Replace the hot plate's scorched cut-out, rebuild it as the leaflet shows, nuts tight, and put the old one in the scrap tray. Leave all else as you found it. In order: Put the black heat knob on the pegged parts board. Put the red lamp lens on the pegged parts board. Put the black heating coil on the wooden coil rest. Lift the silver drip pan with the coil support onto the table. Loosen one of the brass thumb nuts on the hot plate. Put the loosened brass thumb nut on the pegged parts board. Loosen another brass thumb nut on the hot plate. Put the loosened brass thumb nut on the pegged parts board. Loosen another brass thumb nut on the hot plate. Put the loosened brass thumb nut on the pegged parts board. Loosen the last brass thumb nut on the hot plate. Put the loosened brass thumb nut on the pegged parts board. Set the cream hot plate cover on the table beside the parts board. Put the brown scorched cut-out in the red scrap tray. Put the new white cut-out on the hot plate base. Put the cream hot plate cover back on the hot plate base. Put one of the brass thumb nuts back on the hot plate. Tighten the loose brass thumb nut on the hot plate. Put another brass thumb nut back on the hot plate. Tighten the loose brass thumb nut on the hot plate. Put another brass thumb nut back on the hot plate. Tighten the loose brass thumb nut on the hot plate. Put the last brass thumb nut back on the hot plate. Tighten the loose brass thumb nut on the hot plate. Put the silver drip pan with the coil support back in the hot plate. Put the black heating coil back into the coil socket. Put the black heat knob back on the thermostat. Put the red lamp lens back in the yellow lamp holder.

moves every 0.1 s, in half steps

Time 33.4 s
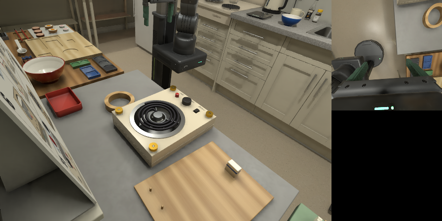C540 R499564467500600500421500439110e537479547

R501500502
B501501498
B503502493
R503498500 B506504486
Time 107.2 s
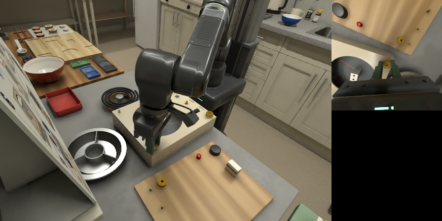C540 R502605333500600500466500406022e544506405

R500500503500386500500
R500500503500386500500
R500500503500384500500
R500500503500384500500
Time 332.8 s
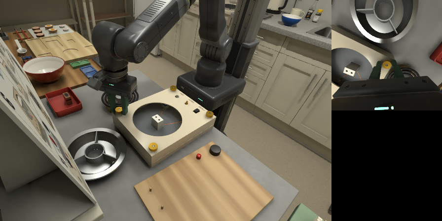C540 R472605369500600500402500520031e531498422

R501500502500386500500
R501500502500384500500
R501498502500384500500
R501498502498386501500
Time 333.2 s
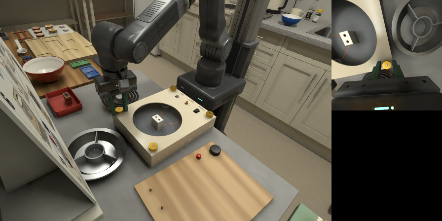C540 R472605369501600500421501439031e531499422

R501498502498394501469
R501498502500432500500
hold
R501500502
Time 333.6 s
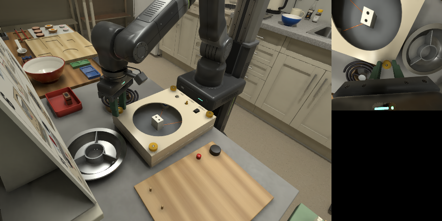C540 R472605369501600500461500408023e531499422

hold
hold
R501500502500508500500
R501500502500546500500
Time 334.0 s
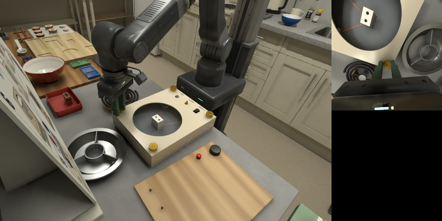C540 R472605369500600500459500409022e531499422

R501500502500588500500
R501500502500608500500
R501498502500612500500
R501498502500612500500
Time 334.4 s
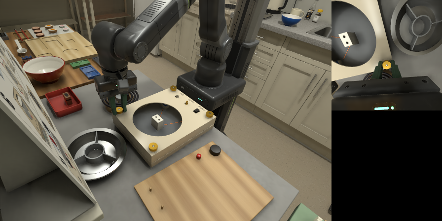C540 R472605369500600500413500450022e531499422

R502498503500612500500
R502498503500612500500
R502498503500612500500
R502498503500612500500
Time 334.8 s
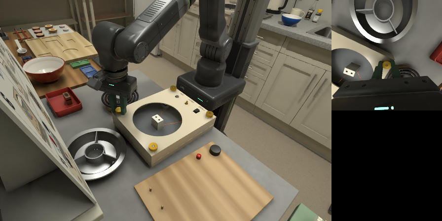C540 R472605369500600500409500541022e531498422

R502498503502612499500
R502498503502612499500
R502498503500614500500
R502498503500614500500
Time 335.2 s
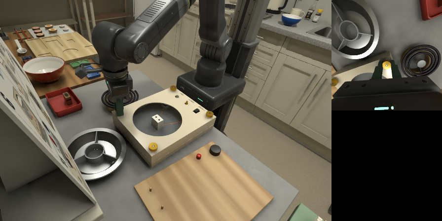C540 R472605369500600500470500595022e531498422

R502498503500612500500
R504498502500612500500
R503498500500612500500
R503498500500612500500
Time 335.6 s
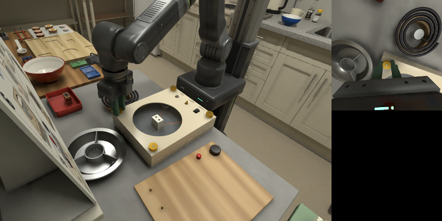C540 R472605369500600500541500591022e531499422

R503498500500612500500
R501498502500612500500
R501498502500612500500
R501498502500614500500
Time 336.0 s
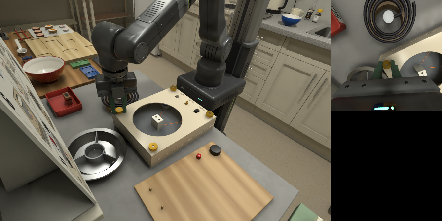C540 R472605369500600500595500531022e531499422

R503498500498608501500
R501498502498568501500
R501498502500528500500
hold
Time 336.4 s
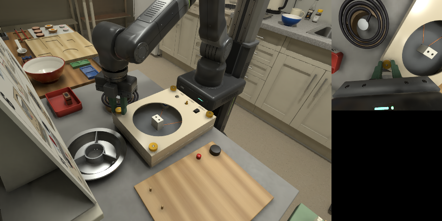C540 R472605369500600500596500472023e531499422

hold
R501498502500502500515
R501498502500502500509
hold
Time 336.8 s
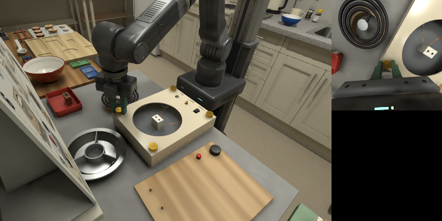C540 R472605369500600500596500471034e531499422

hold
hold
hold
hold
hold
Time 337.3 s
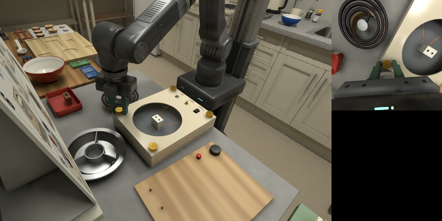C540 R472605369500600500596500471032e531499422

R500470500500496500500
R499446496500486500540
R494450477498448501540
R487476460500410500540
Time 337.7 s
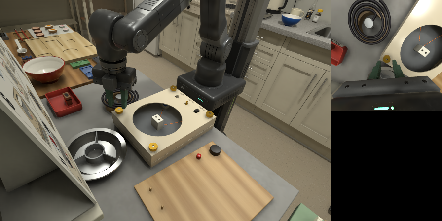C540 R472598368500600500598500480032e532497423

R482492451500392500540
R482498451500388500540
R484498450500386500522
R484498450500386500500
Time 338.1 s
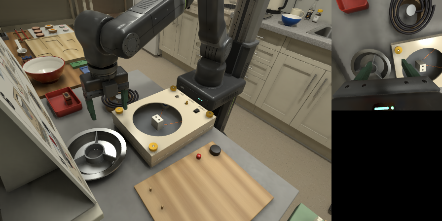C540 R468597356500600500576500565084e529503416

R482498451500388500500
R482498451500388500500
R482502451499386498500
R482506451499388498500
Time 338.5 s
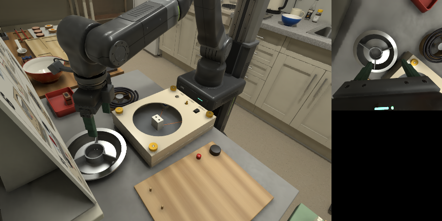C540 R464597345500600500502500600084e525511408

R484518453498390501500
R486532456498400501500
R491550474500436500500
R496556491500472500500
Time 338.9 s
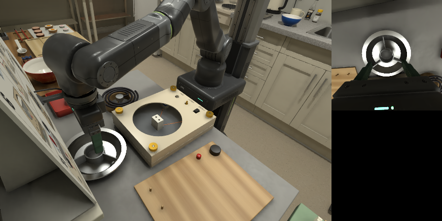C540 R461604336500600500439500579084e522520401

R498536501
R500510503498498501500
hold
R501498502
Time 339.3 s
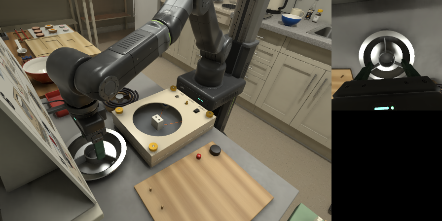C540 R460609335500600500436500577084e521522400

hold
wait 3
R501518502
R501536502
R501546502
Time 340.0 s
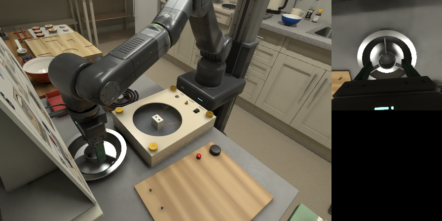C540 R460613335500600500436500577084e521523399

R500540503500500500526
R500526503
R500510503
R501502502
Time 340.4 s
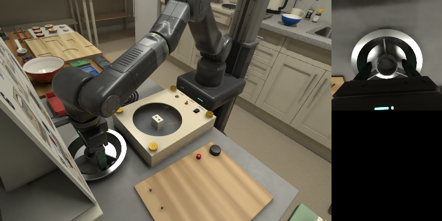C540 R460619335500600500436500577096e520526398

hold
hold
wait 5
R501462502
R502426503
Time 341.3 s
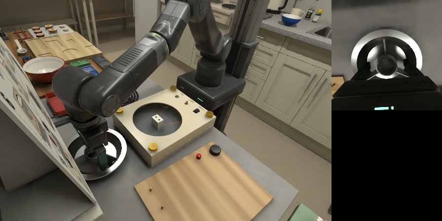C540 R460617335500600501436500577096e520525398

R506404505
R515410511
R541434530
R568460550
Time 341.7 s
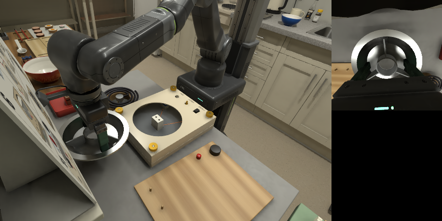C540 R465600338500600500436500577096e525515404

R583480559
R587492561
R588498562
R590496564
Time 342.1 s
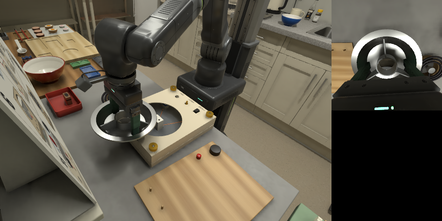C540 R483597351500600500436500577096e537500416

R590496564
R586500559
R569516549
R550532536
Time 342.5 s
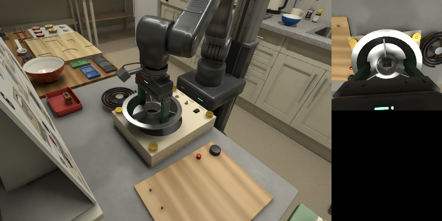C540 R501599363500600500436500577096e547491427

R526524519
R509506509
hold
hold
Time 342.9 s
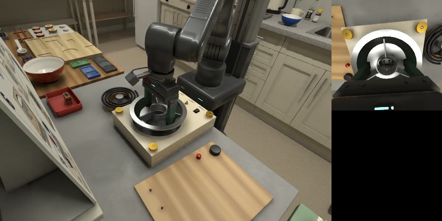C540 R504602365500600500436500577096e548491427

hold
hold
R501498502
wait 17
R500506503
R500514503
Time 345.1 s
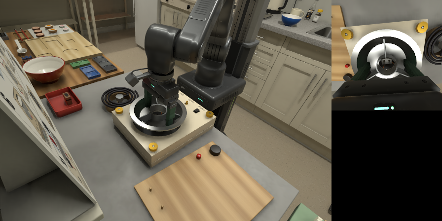C540 R504603365500600500436500577096e548491427

R500520503
R501522502
R501524502
R501522502
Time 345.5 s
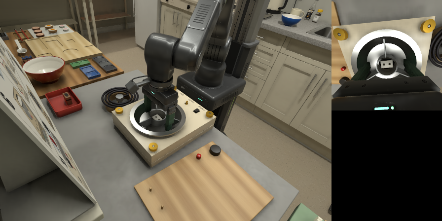C540 R504609365500600500436500577096e547493424

R500516503
R500508503
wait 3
R501498502500500500490
R501498502500500500490
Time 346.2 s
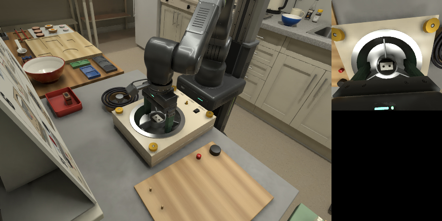C540 R504611365500600500436500577096e546493423

R501498502500500500490
hold
hold
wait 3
R501464502498500501497
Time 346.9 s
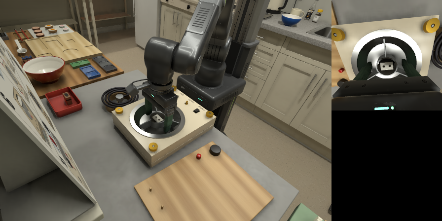C540 R504611365500600500436500577086e546493423

R497432507498500501460
R477434526500500500460
R454458545502500499460
R437480560499500498460
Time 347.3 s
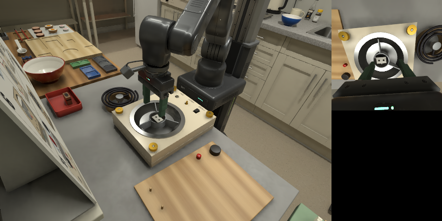C540 R499599370500600500436500577058e547489430

R430492567500500500479
R428498571
R428500568
R428500568
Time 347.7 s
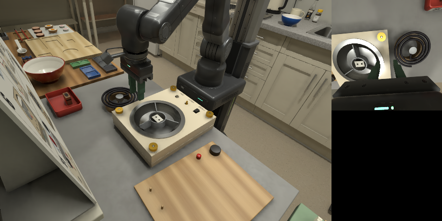C540 R483598384500600500436500577037e541489436

R428502568500498500500
R435510564
R445522554
R464540535
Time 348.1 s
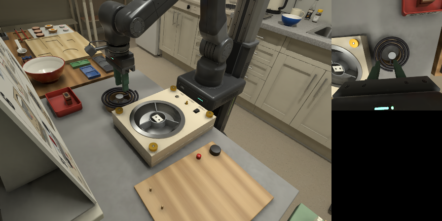C540 R469601397501600500435501576037e533490439

R483550517
R496534505
R500512503
hold
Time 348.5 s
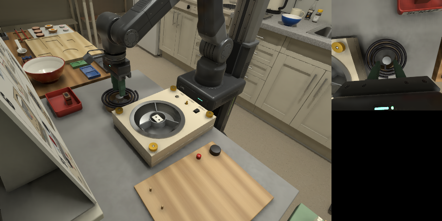C540 R466608399501600500435500576037e529492436

hold
R503498500
hold
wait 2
R501518502
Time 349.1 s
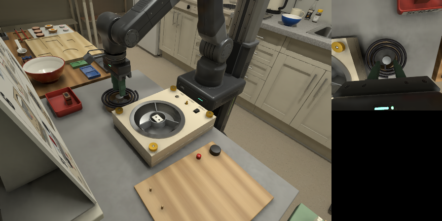C540 R466608399500600500435500576037e529492437

R501536502
R501532502
R503514500
hold
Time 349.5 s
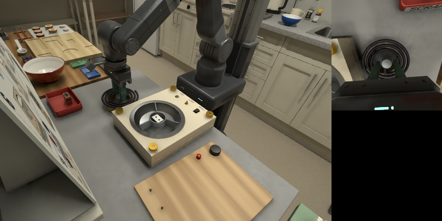C540 R466614399501600500435500576037e527494434

hold
R500498500498500501463
hold
hold
hold
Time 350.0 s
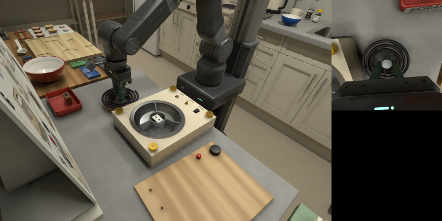C540 R466614399500600499435500576029e527494434

hold
hold
R501462502
R503426500
R509410496500492500500
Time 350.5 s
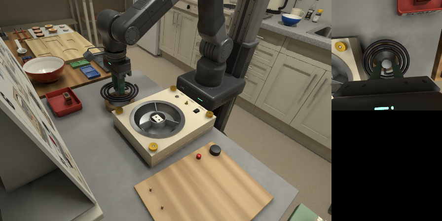C540 R467604399500600499435500576029e530492437

R521418485502478499500
R541442464500450500500
R561468444500426500500
R571486435500416500500
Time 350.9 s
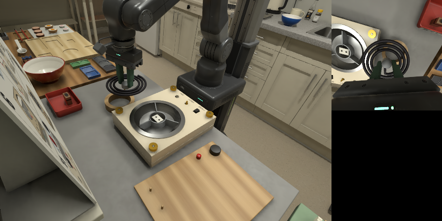C540 R475594392500600500413500550029e539488440

R575494432500414500500
R576498434500412500500
R574498435500412500500
R574498435497414500500
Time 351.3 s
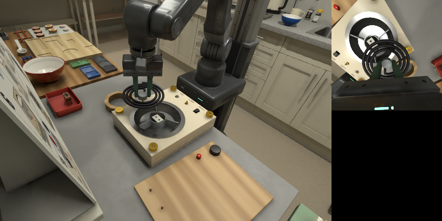C540 R492594375500600501402500478029e545488435

R571500437497416500500
R557516449500430500500
R542532465500450500500
R522526482499474498500
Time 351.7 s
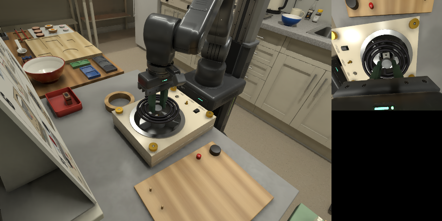C540 R504598365500600500422500437029e549489429

hold
hold
hold
hold
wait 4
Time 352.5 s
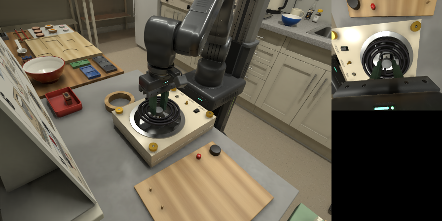C540 R504599365500600500423500436029e549490429

R502504503
R501512504
R501516504
R500512503
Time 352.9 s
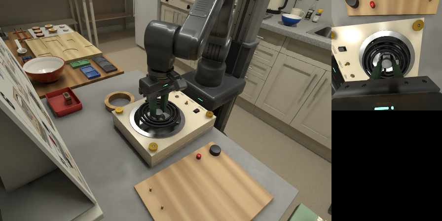C540 R504602365500600500423500436029e548490428

R501506502
hold
hold
hold
R501502502
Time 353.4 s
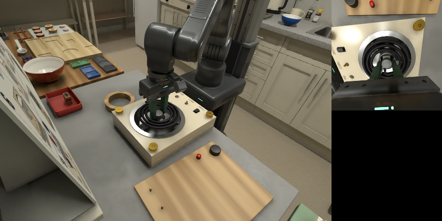C540 R504602365500600500423500436029e548491427

R501506502
R500508503
R500508503
hold
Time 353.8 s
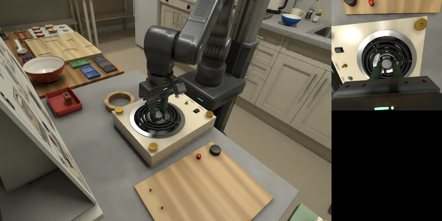C540 R504604365500600500423500436029e548491426

hold
R502500503
R502496503
hold
R501498502500500500515
R501498502500500500507
